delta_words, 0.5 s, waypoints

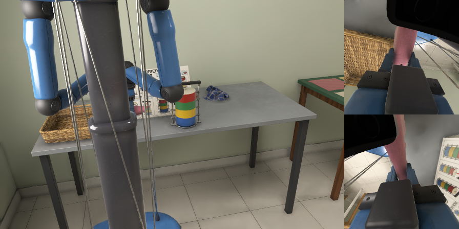R -239 573 1333, 0 100 0, -19 0 98, 28. L -365 573 1307, 0 100 0, 20 0 -98, 42. Base. Camera 715, -2 42 91, 100 4 0

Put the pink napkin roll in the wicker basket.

R right 0 close 2 L right 0 close 2 B505503500
